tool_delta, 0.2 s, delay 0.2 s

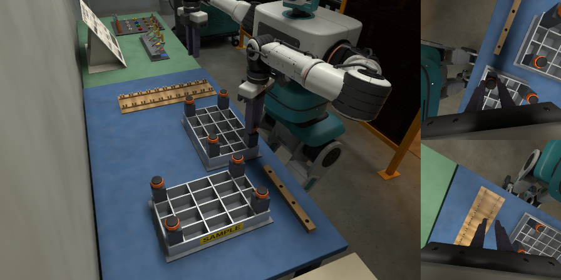R -69 493 1134, 0 100 -1, 65 -1 -76, 24. L 134 566 742, 0 100 0, -62 0 -78, 32. Base. Camera 687, 0 64 76, 100 0 0

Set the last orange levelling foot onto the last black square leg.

R500500500 L500501503500500606468 B500500500
